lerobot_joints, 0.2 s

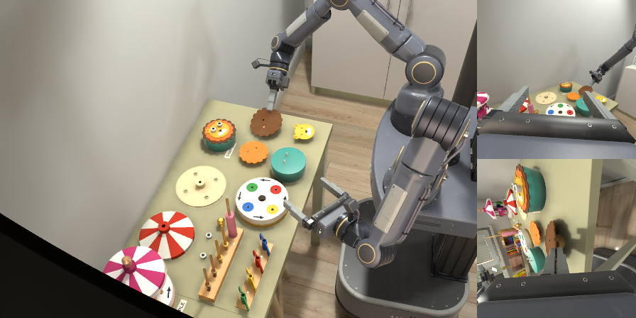R joints 8 54 -14 83 51 64 135, 542 -141 49, 5 81 -59, -4 -59 -81, 2. L joints 74 5 2 121 68 93 28, 329 369 284, 80 -60 -7, -61 -79 -12, 110. Torso joints 446. Camera 210 1127 1336, 23 -61 -76, -96 -25 -8
{"right_j1.pos": 7.5, "right_j2.pos": 54.0, "right_j3.pos": -13.6, "right_j4.pos": 82.7, "right_j5.pos": 51.1, "right_j6.pos": 63.9, "right_j7.pos": 135.0, "right_grip.pos": 2, "left_j1.pos": 73.7, "left_j2.pos": 4.7, "left_j3.pos": 2.5, "left_j4.pos": 121.3, "left_j5.pos": 68.0, "left_j6.pos": 92.6, "left_j7.pos": 27.8, "left_grip.pos": 100, "t1.pos": 446.3}

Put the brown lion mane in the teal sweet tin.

{"right_j1.pos": 8.2, "right_j2.pos": 52.4, "right_j3.pos": -12.8, "right_j4.pos": 83.1, "right_j5.pos": 51.8, "right_j6.pos": 65.8, "right_j7.pos": 134.9, "right_grip.pos": 0, "left_j1.pos": 73.7, "left_j2.pos": 4.7, "left_j3.pos": 2.4, "left_j4.pos": 121.3, "left_j5.pos": 68.0, "left_j6.pos": 92.7, "left_j7.pos": 27.8, "left_grip.pos": 100, "t1.pos": 446.3}
